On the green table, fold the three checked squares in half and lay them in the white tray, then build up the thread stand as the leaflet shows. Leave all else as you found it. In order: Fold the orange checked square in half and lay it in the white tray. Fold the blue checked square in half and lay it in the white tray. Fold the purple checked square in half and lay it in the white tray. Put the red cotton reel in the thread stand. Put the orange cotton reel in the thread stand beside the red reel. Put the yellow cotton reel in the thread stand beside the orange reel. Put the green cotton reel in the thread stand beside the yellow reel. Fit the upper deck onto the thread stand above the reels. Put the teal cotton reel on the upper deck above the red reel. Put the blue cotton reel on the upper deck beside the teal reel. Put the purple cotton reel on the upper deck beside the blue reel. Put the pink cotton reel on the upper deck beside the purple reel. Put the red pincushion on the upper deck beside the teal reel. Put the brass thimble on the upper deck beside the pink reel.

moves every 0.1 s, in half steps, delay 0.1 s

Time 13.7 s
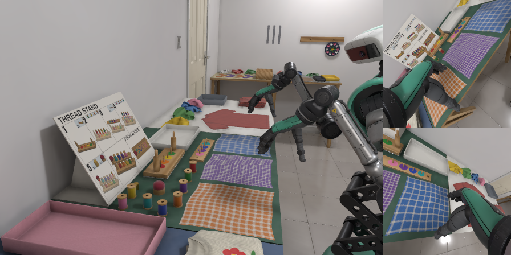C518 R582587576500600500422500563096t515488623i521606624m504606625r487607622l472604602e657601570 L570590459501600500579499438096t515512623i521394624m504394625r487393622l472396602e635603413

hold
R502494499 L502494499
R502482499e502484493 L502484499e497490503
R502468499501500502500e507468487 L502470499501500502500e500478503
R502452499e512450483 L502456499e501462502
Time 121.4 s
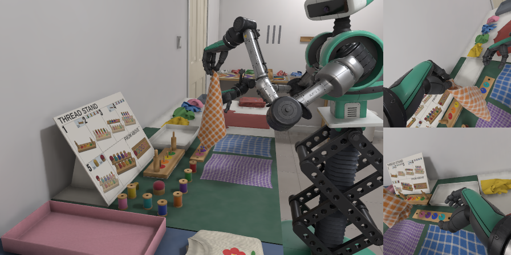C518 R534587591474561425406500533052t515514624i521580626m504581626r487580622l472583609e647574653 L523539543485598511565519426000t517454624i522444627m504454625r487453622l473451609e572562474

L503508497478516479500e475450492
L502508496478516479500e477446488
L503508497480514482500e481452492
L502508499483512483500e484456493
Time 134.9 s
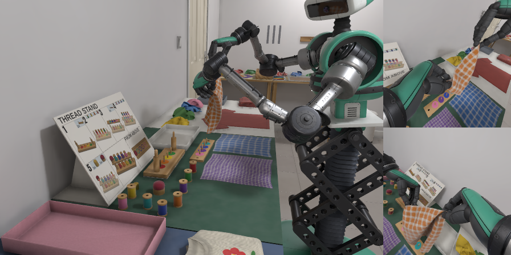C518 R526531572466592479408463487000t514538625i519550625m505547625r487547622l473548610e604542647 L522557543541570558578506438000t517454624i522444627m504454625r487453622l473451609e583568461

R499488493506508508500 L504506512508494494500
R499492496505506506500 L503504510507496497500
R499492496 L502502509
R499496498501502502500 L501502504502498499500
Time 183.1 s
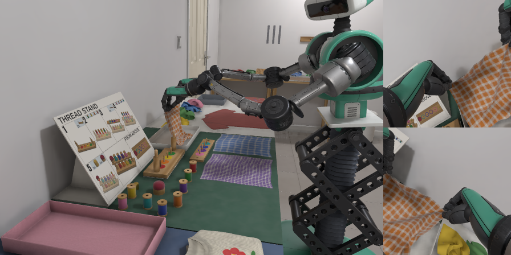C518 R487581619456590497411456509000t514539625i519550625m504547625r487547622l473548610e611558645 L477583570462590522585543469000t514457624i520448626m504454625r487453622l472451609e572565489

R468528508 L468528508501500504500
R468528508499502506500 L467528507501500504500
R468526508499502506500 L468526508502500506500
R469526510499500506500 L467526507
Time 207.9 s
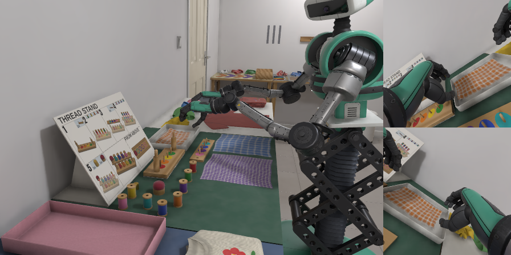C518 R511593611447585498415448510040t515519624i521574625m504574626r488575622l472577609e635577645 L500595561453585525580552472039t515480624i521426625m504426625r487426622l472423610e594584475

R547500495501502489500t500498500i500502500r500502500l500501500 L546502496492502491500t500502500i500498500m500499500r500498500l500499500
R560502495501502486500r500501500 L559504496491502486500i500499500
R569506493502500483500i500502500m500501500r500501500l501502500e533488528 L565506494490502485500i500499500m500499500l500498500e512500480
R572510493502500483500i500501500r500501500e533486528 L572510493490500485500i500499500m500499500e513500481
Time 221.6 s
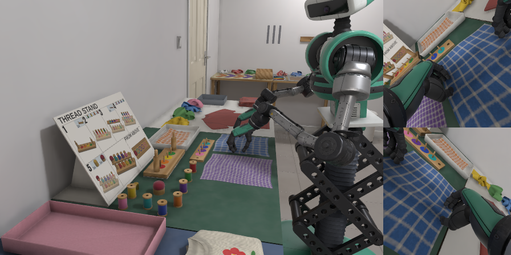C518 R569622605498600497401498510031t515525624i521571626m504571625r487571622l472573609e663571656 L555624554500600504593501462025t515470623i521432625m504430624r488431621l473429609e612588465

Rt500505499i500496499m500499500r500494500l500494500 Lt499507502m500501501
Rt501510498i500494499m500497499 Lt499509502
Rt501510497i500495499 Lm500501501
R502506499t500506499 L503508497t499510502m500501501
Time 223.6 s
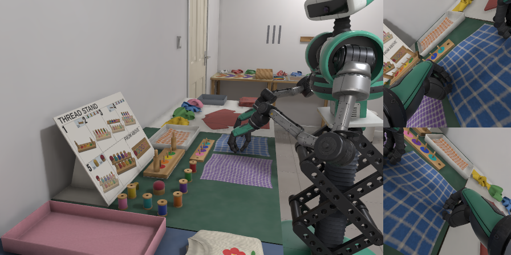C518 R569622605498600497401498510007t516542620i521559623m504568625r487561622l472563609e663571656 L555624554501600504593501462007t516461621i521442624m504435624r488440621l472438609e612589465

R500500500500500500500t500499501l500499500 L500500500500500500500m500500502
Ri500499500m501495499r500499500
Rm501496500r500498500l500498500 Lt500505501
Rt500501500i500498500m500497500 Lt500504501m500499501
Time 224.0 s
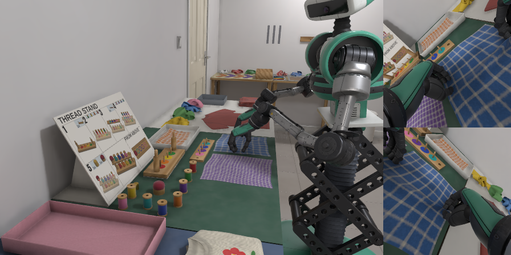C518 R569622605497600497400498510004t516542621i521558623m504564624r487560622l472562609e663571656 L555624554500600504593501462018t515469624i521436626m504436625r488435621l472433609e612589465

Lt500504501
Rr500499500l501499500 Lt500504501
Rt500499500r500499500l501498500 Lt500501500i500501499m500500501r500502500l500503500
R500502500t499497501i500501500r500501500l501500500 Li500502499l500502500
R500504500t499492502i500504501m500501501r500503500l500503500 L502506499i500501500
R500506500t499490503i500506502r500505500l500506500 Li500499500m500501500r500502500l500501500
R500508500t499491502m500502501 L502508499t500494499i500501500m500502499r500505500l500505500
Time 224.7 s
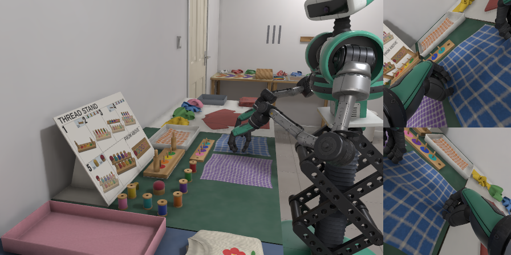C518 R569623605497600497401498510005t516539622i521558624m504561624r487559622l473561609e663571656 L555624554500600504593502462018t515470624i521437625m504437626r488437621l472435609e612588465

Rt499492502m500503502 Lt501490498i500504499m500503499
Rt499491502 Lt501488497i500505499m500504499
Rt499491502i500504501
R502508499t500494502i500502501r500498500l500498500 Lt500494498i500503499m500504499r500501500l501501500
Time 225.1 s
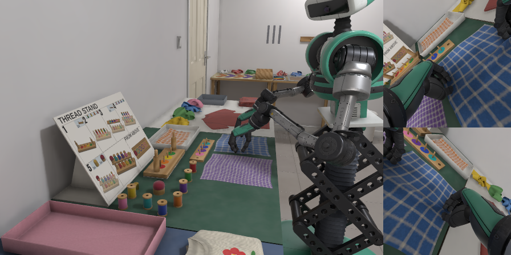C518 R569622605497600497401497510009t515536623i521560625m504561624r487563622l473565609e663571656 L555624554500600504593502462009t516463623i521440624m504438625r488442621l472440609e613588465

Rt500496501m500502501 Lt500496498i500503499r500502500
R500500500500500500500t500501500i500499500m500501501r500494500l500494500 L500500500500500500500t499508503i500497501m500499501r500499500l500499500
Rt500506499i500496499m500499500l500494500 Lt500504502i500498501m500500501r500501500l500501500
Rt501507498r500496500 Lt500498500i500501500m500502500
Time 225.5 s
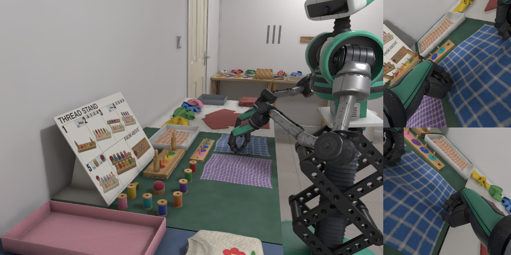C518 R569622605497600497401497510010t515536623i521561625m504561625r487560622l473563609e663571656 L555624554500600504593502462002t516458621i521443624m504440624r488443621l473441609e612589465

Ri500496498m500498499r500498500 Lt501491497i500505499m500503499
Rt500504499i500497499r500498500l500498500 Lr500501500l500501500
Rt500500501i500499500m500499500l500499500 Lt499510503i500496502m500498501r500495500l500495500
R500502500t500504499i500498500m500498500 Lt499506503i500500501m500502501r500505500l500506500
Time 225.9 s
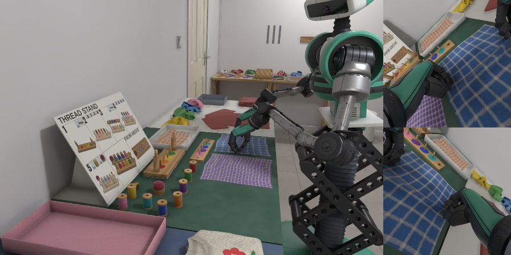C518 R568622605497600497401497510001t516542622i521556624m504559624r487556622l473558609e663571656 L555624554500600504593502462000t516456621i521444624m504442624r488443621l472442609e612589465

R500504500t501509496i500495498m500496499r500499500l500499500 Lt499504503i500502501r500505500l500506500
R500506500t501510496i500494498r500499500 Lt500498501i500504500m500503501r500505500
Rm500496499 L500504500t500497500i500504500m500504500r500505500l501506499
L500506500t500495500i500505500m500505500r500505500
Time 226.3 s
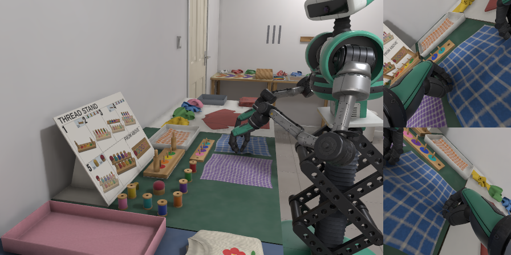C518 R568623605497600497401497510000t516543622i521556624m504558624r487555622l472557609e663571656 L555624554500600505593502462003t515462624i521445625m504443625r488447622l472446610e612588465

R503506500 Lm500501500r500505500
R503508500 L503508500t500496500i500505499r500503500
Rr500499500 Lt500495500i500506499
Lt500495500
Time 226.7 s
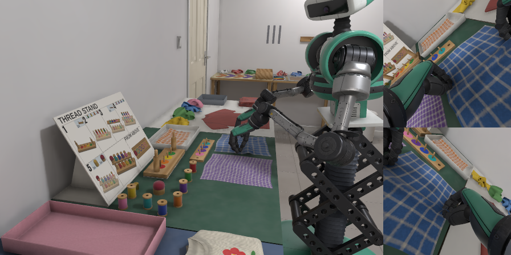C518 R568623605496600497401497510000t516543622i521556624m504558624r487554622l472556609e663571656 L555624555499600505593502462000t515458625i521448626m504444625r488452622l473451609e612588465

L502508499t500495498i499504499m500502499
Lt501488495i498510496m500506498
Lt502481493i498513495m500508498
Lt502480493i499513495
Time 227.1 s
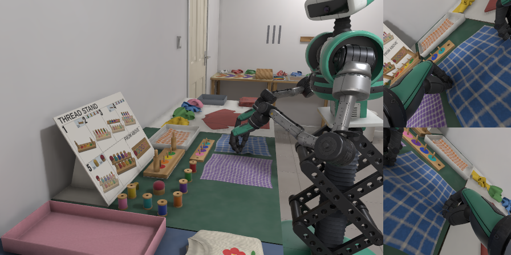C518 R568623605496600497401497510000t516543622i521556624m504558624r487553622l472556609e663571656 L555624555500600505593502462000t514456625i521448626m504446625r488453622l473451609e612589465

Rl500499500
Li498514494m501504498
Lt503480492m501505498
hold
hold
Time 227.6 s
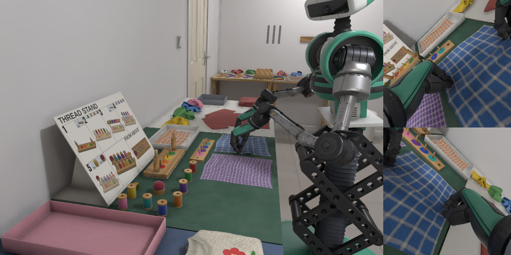C518 R568623605496600497401497510000t516543622i521556624m504558624r487553622l472555609e663571656 L555624555500600505593502462000t514454625i523450626m504450625r488453622l473451609e613589465

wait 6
L499498498
L502490499497500500500
L502490499i496513495
R503508500 Lt502481493
hold
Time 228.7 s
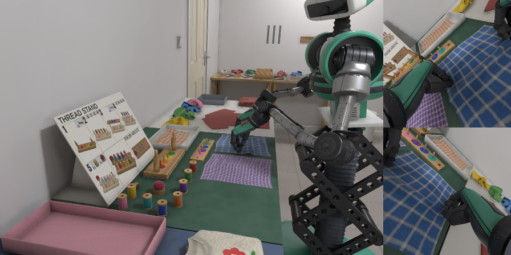C518 R568623605496600497401497510000t516543622i521556624m504558624r487553622l472555609e663571656 L556623554500600504593501462000t515454625i523449626m504450625r488453622l473451609e612589466

L500498500t501500500i499504499m500499501r500498500l500499500
Lt501503499i500501499r500496500l500496500
Lt501502499
L504498502t501503499i500496501m500497500r500495500l499494501
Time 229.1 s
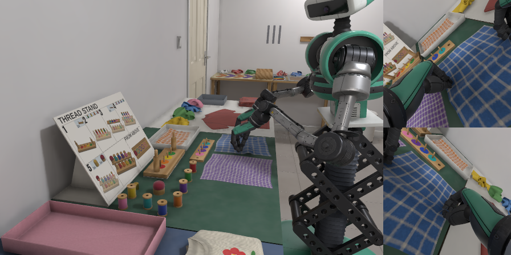C518 R568623605496600497401497510000t516543622i521556624m504558624r487553622l472555609e663571656 L556622554500600504593501462000t514457625i521449626m504449625r488451622l473450609e612588465

L508496501t501499500i500498500m500499500r500498500l500498501
L513496500t502504500i500491501m500494500r500493500l500493500
L513496500501498502500t502510500i500488500m500489500r500492499l500490500
Lt502515500i501482500m500484500r500488500l500487500
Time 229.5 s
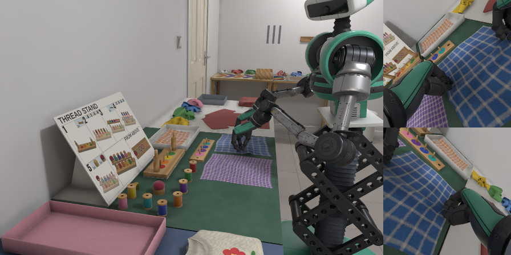C518 R568623605496600497401497510000t516543622i521556624m504558624r487553622l472555609e663571656 L557622554500600504593501462000t513460625i521449626m504447626r488446622l473444610e613589465

Lt500518500i500481499m500483500r500486500l500487500
Lt500514500i500484499m500486500l500488500
Lr500489500l500490500
hold
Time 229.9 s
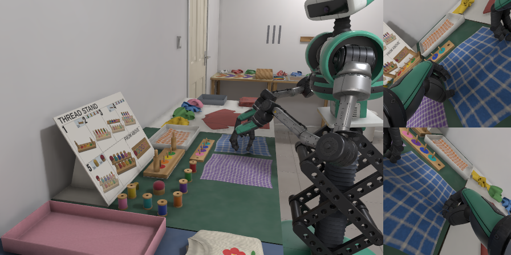C518 R568623605496600497401497510000t516543622i521556624m504558624r487553622l472555609e663571656 L558621554499600504593502463036t515479625i521428626m504427626r488431621l472428609e614589465

Lr500495500
hold
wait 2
L500504500l500499500
L500508500498502501500
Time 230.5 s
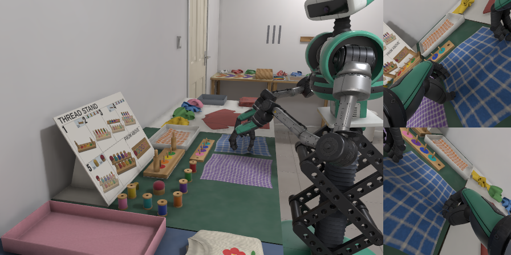C518 R568623605496600497401497510000t516543622i521556624m504558624r487553622l472555609e663571656 L558621554499600504593502463044t515482625i521424625m504423625r488423622l472422610e614589465

L500512500
L500512500
L500510500
L500504500
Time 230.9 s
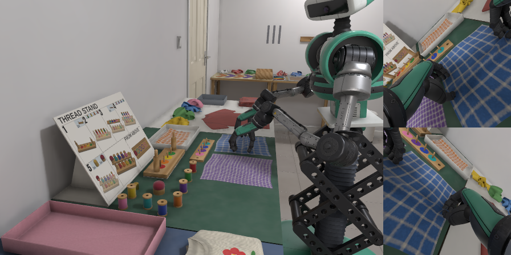C518 R568623605496600497401497510000t516543622i521556624m504558624r487553622l472555609e663571656 L558623554499600503593502462044t515482625i521424625m504423625r488423622l472421610e614589465

hold
Lt500501500
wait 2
L500506500t499501499
hold
L500508500
hold
Lt500501501
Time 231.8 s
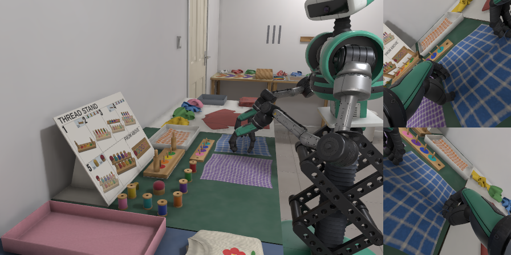C518 R568623605496600497401497510000t516543622i521556624m504558624r487553622l472555609e663571656 L558624554499600503593502462044t515483624i521424625m504424625r488423622l472421610e614589465

hold
L500508500
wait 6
L500508500500500500500
L500508500499500498500
Lt500501501
L500508500499500498500
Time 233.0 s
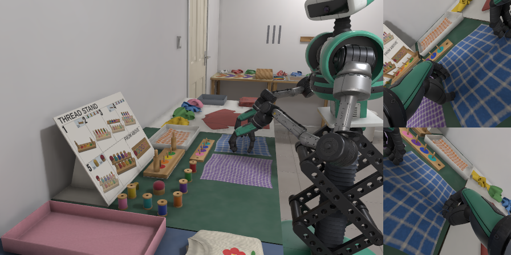C518 R568623605496600497401497510000t516543622i521556624m504558624r487553622l472555609e663571656 L558624554500600503593501462044t515483624i521424625m504424625r488423622l472421610e614589465

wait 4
Lm499500500
hold
hold
L500508497
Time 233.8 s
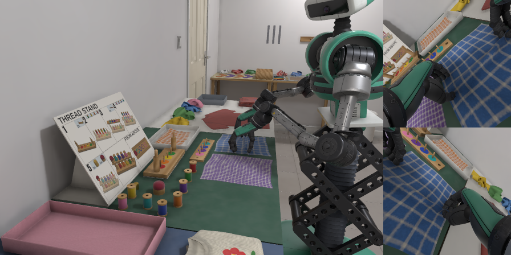C518 R568623605496600497401497510000t516543622i521556624m504558624r487553622l472555609e663571656 L558624554501600503593500462044t515482625i521424625m503424625r488423622l472421610e613589466

L500508497499500498500t501501500
hold
L500508500499500498500
Lm501500500
L502510499
Lt500501499
L502508499m500500501
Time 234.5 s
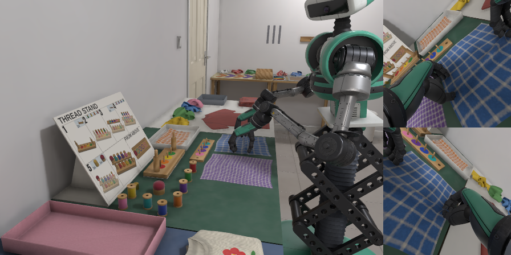C518 R568623605496600497401497510000t516543622i521556624m504558624r487553622l472555609e663571656 L558624554502600502593499462044t515483624i521424625m504424625r488423622l472421610e613589466

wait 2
Lt500498500i500501500r500504500l500504500
L502510499t500491500i500504500m500501500r500505500l500506500
Lt501485498i500508499m500503500r500505500
Lt501482497i500509498m500504499
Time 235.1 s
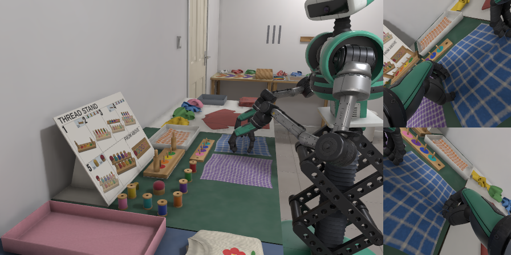C518 R568623605496600497401497510000t516543622i521556624m504558624r487553622l472555609e663571656 L558624554501600503593500462043t515482624i521425625m504424625r488426622l472425610e613589466

Li500507499m500506499r500503500l500502500
L502508499t500496500m500506500r500504500l500503500
Lt500502501i500500501m500505501r500503500
L504508499t499507502i500497501m500503501r500499500l500499500
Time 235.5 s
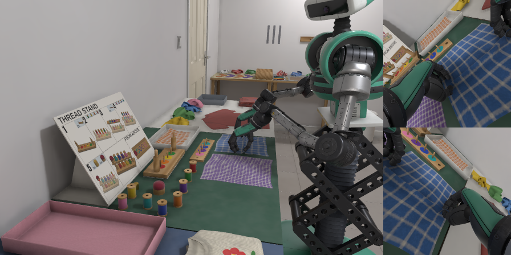C518 R568623605496600497401497510000t516543622i521556624m504558624r487553622l472555609e663571656 L558624554501600503592500462021t516466621i521434624m504425624r488431622l472428610e613589466

L504510499t499511502i500494501m500502501r500495500l500496500
Lt499511502i500494501m500501501r500495500l500495500
Lt500506501i500497501m500503501r500498500l500499500
Lt500505501m500504500
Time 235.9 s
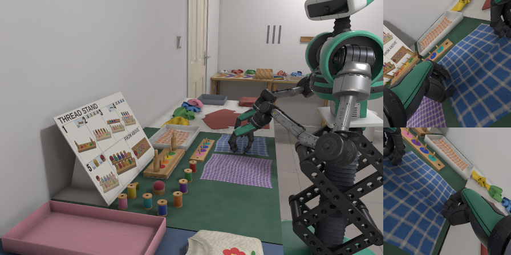C518 R568623605496600497401497510000t516543622i521556624m504558624r487553622l472555609e663571656 L558624554501600503592501462031t515474623i521429625m504426625r488428622l472426610e613589466

Lt500505501m500505500
Lt500505501
Lm500505500
Lt500506501m500506500
hold
Lt500506501i500499500m500506500
hold
Lm500506500
L506510498i500501500
L506510498500500497500m500506499
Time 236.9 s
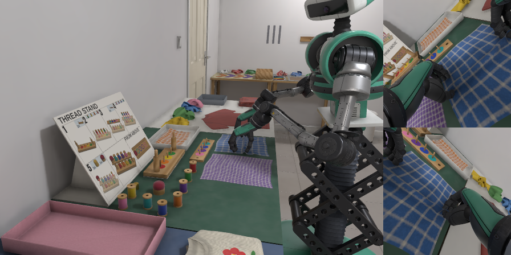C518 R568623605496600497401497510000t516543622i521556624m504558624r487553622l472555609e663571656 L557624554500600503592501462035t515478625i521428626m504427626r488428622l472426610e613589466

L506508498m500507499
Lt500500499i500502500m500505499r500503500l500502500
L503508497t501494499i500504499r500508500l500507500
Lt501490498i500506498
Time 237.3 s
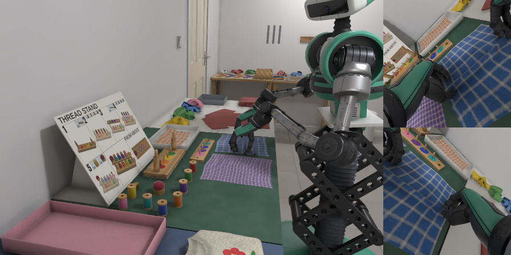C518 R568623605496600497401497510000t516543622i521556624m504558624r487553622l472555609e663571656 L558624554501600503592500462032t515478624i521429626m504433625r488428622l472427610e613589465

Li500506499
Lt501490498i500504499
Lt501490497i500505499m500503499r500501500l500502500
Lt500493499r500502500
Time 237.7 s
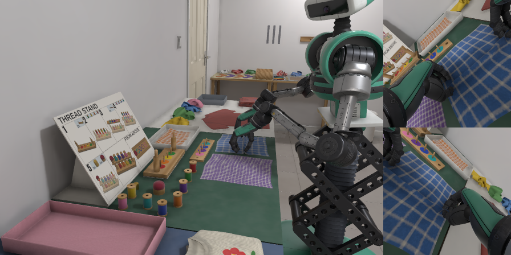C518 R568623605496600497401497510000t516543622i521556624m504558624r487553622l472555609e663571656 L558624554501600503592500462020t516469623i521436624m504432625r488436622l472433610e614589465

Lt500499500i500501500m500503500
L502506499t499500501i500501500m500503500r500502500l501502500
Lr500502500
L503508497t500501501i500500501l500502500
Lt500503501r500502500l500502500
Lt500504501i500499501m500503501
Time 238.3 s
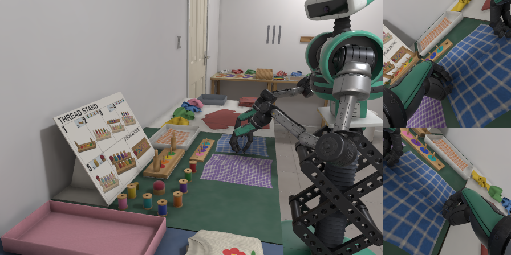C518 R568623605496600497401497510000t516543622i521556624m504558624r487553622l472555609e663571656 L558624554501600503592501462012t516463622i521439624m504433624r488439622l473437610e614589465

Lt500504501
Lt500504501i500499500r500501500
Ll500501500
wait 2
Lt500502500i500499500
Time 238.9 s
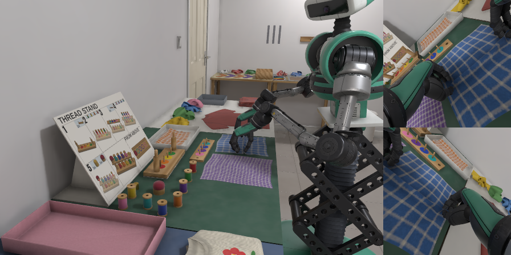C518 R568623605496600497401497510000t516543622i521556624m504558624r487553622l472555609e663571656 L558624554500600503592501462019t516469624i521438625m504433625r488441622l472439610e614589465

Lt499502501i500498501m500502500r500497500l500497500
L503508497r500495500l500495500
Lr500495500l500494500
Lt500498500i500502500m500501500r500501500l500501500
Lt501491498i500505499m500503500r500504500l500504500
Lt501485496i499508498m500505499
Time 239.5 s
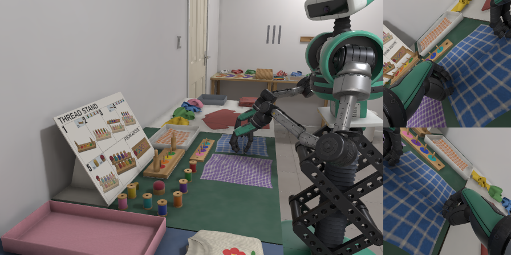C518 R568623605496600497401497510000t516543622i521556624m504558624r487553622l472555609e663571656 L558624554501600503592501462020t515469624i521436626m504433625r488436622l472434610e614589465

Lt501487496
Lt500495498i500503499r500502500l500502500
Lt500503501i500499500
Lt500499500i500501499m500505499
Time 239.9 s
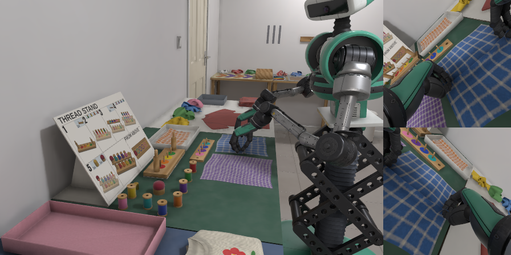C518 R568623605496600497401497510000t516543622i521556624m504558624r487553622l472555609e663571656 L558624554501600503592501462003t516456621i521443624m504434625r488441622l472439610e614589465

Lt500497499i500503499m500506499
hold
Li500502500
Lt500496498i500503499m500505499r500501500l500501500
Lt500495498
L504508499
Lt501496499
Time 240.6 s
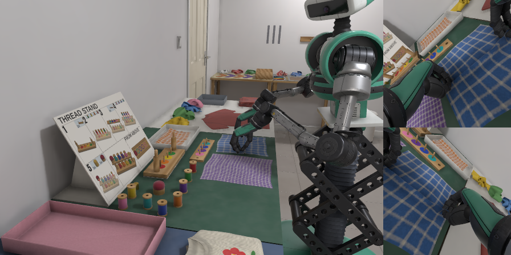C518 R568623605496600497401497510000t516543622i521556624m504558624r487553622l472555609e663571656 L558624554501600503592501462000t516454620i521445623m504437624r488443622l472441610e614589465

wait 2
L502508499t501496499i500504499r500501500l500501500
hold
Lm500504500
L504508499t501495498r500501500
Li499505499l500501500
hold
L504508499499500498500
Lt501495498m501504499r500501500
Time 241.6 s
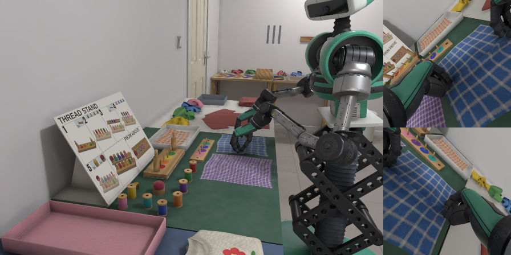C518 R568623605496600497401497510000t516543622i521556624m504558624r487553622l472555609e663571656 L558624554500600503592501462000t516454621i520445624m504438624r488444622l472442610e614589465

hold
L503508497t501494498i500506498m500503500l500501500
L503504497
L503498497m500501500r500501500
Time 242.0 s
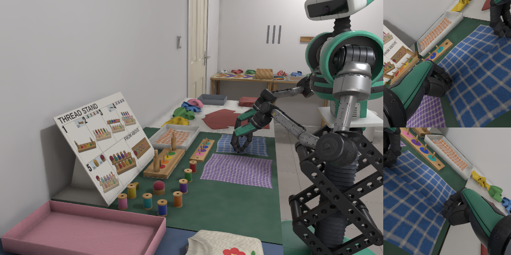C518 R568623605496600497401497510000t516543622i521556624m504558624r487553622l472555609e663571656 L558624554500600503592501462000t516454621i521444624m504443624r488445622l472443610e614589465

L503492497499498496500t501494498i500507498m500501500l500501500
L502488499m500501500r500501500
Lm500501500r500501500
Lt500505504i500503501m500502502r500505500l501506500
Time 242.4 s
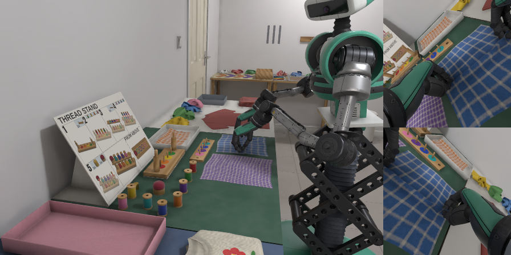C518 R568623605496600497401497510000t516543622i521556624m504558624r487553622l472555609e663571656 L558623554502600503593499463000t515453621i521445625m504444624r488446622l472444610e613589466

hold
Lt500502502i500505500m500503501r500505500l501506499
R500500500500500500500 Lt500496500i500507498m500505500r500504500
Lt500495500i500507499m500506500
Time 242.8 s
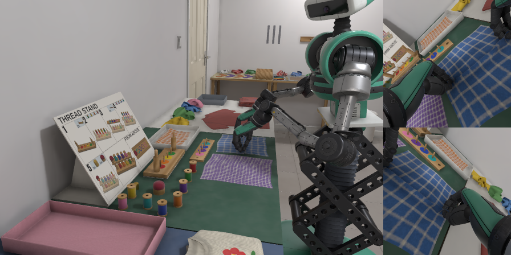C518 R568623605496600497401497510000t516543622i521556624m504558624r487553622l472555609e663571656 L558623554502600503593499463000t515458625i522447626m504446625r488451622l473450609e613589466

Lm500505500r500501500
Ri499493498 Lt501495498i499504499m500501499
Lt501485495i498509497m500505498
Rm500497499 Lt502478492i498512495m501507497
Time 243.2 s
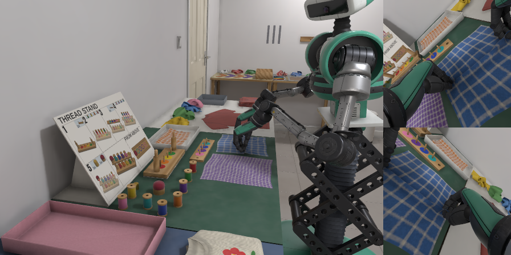C518 R568623605496600497401497510000t516543622i521556624m504557624r487553622l472555609e663571656 L558622554502600503593499463000t514458626i522449626m504450626r488453622l473451609e613589466

Rt501510496 Lt503478492i498513495
Lt503479492
Rr500499500
hold
hold
Rl500499500
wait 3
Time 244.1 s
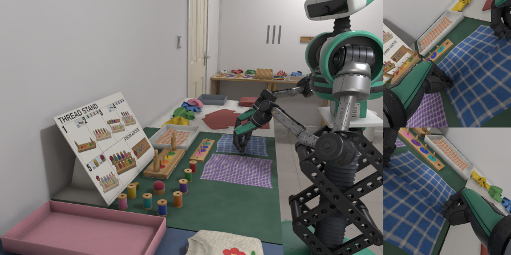C518 R568623605496600497401497510000t516543622i521556625m504557624r487552622l472554609e663571656 L558623554502600503593499463000t514455625i521449626m505451626r488453622l473451609e613589466

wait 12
R500498500 L500498500t503481493i499513495m500506497
R500494500 Lt502487496i500509497m500504498r500499500l500499500
R500488500499500498500 L498494501t502501498i501497500m500496499r500493500l499495500
R500484500 L498494501t501500499i500501499m500499499r500497500l500496500
R500484500500500497500 L498492501t501506499i500496499m500494499r500493500l500493500
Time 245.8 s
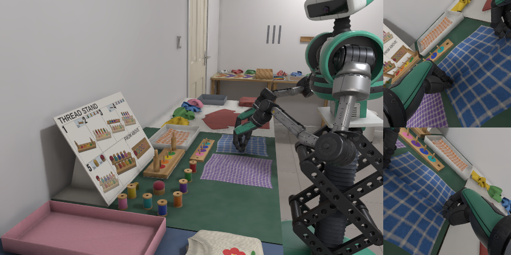C518 R568621605497600497400497510000t516543622i521556625m504556624r487552622l472554609e663571656 L558622554502600503593499463000t514457625i522448626m504449626r488450622l472449609e613589466

R499484498 L500494500501500502500t501502500i500498500m500498500r500498500l500497501
R499482498 L499494498t501506500i500494499m500493500r500493500l499493501
R499482498499502498500 L499494498t501502500i500497500m500498500r500497500l500497500
R500484500 L498494501t500507500i500492500m500493500r500493500l500494500
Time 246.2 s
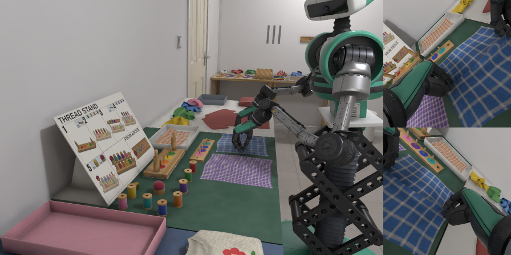C518 R568618605498600497400498510000t516543622i521556625m504556624r487552622l472554609e661571657 L558621554502600503593500463003t515462625i521446625m504444625r488444622l472442610e613589466

R499484498500500497500 L498494501t500502500i500497500m500498500r500498500l500498500
R500486500500500497500 L498494501t500507500i500493500m500494500r500493500l500493500
R499490498 Lt500510500i500490500m500490500r500490500l500489500
Lt500515500i500485500m500485500r500487500l500487500
